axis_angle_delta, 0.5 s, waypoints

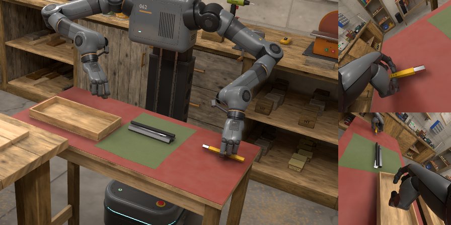R 485 -64 102, 0 0 -100, 59 81 0, 11, tips 17 27 108, 26 65 109, 6 44 74, -13 40 67. L 489 461 10, 1 -1 -100, -97 -24 -1, 2, tips 17 -31 107, 25 -56 108, 6 -44 66, -13 -41 58. Base. Camera 1792 703 803, -84 -30 -44, -38 92 10

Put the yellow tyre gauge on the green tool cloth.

right position: 0.0 0.0 0.1; rotation: -0.30 0.42 -0.86 0.3; gripper: 1.1; thumb: 0.0 0.0 0.0; index: 0.0 0.0 0.0; middle: 0.0 0.0 0.0; ring: 0.0 0.0 -0.1
left position: 0.5 -6.3 6.0; rotation: 0.41 0.91 -0.05 0.5; gripper: 0.0; thumb: 0.1 -0.8 -0.3; index: 0.0 0.6 -0.3; middle: 0.0 -0.1 -0.2; ring: 0.0 0.0 -0.1
base: 0.0 0.0 0.0
